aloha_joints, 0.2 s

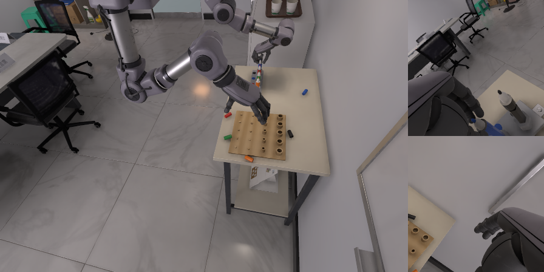R joints -11 4 136 2 -88 3, 380 -280 357, 0 0 -100, 100 0 0, 96, tips 15 -12 123, 26 105 124, 5 106 125, -16 106 122, -40 102 103. L joints 27 4 43 -4 -107 167, 404 364 133, 0 0 -100, 99 -17 0, 19, tips 15 -30 124, 22 -64 126, 5 -64 125, -11 -40 66, -27 -38 59. Torso joints 668. Base. Camera 414 -779 849, -22 60 -77, 97 23 -10
[0.477, 0.078, 0.756, -0.071, -1.866, 2.914, 0.20, 0.015, -0.030, 0.124, 0.022, -0.064, 0.126, 0.005, -0.064, 0.125, -0.011, -0.040, 0.066, -0.027, -0.038, 0.059, -0.194, 0.064, 2.379, 0.039, -1.540, 0.045, 1.00, 0.015, -0.012, 0.123, 0.026, 0.105, 0.124, 0.005, 0.106, 0.125, -0.016, 0.106, 0.122, -0.040, 0.102, 0.103, 0.668, 0.000, 0.000, 0.000]

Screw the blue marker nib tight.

[0.472, 0.075, 0.763, -0.086, -1.864, 2.895, 0.09, 0.015, -0.036, 0.124, 0.021, -0.058, 0.126, 0.005, -0.059, 0.125, -0.011, -0.040, 0.065, -0.027, -0.037, 0.059, -0.194, 0.064, 2.379, 0.039, -1.540, 0.045, 1.00, 0.015, -0.012, 0.123, 0.026, 0.105, 0.124, 0.005, 0.106, 0.125, -0.016, 0.106, 0.122, -0.040, 0.102, 0.103, 0.668, 0.000, 0.000, 0.000]
